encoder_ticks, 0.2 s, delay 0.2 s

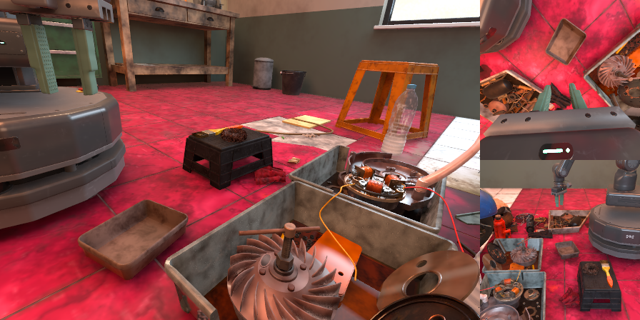R joints -30 53 98 0 29 55, 473 168 336, -1 -1 -100, 42 91 -1, 36. Torso joints 24. Camera 856 171 378, -76 52 -39, 55 84 5
1701,2657,3166,2046,2375,2677,36,24

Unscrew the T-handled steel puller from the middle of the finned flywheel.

1665,2769,2987,2045,2439,3052,36,24
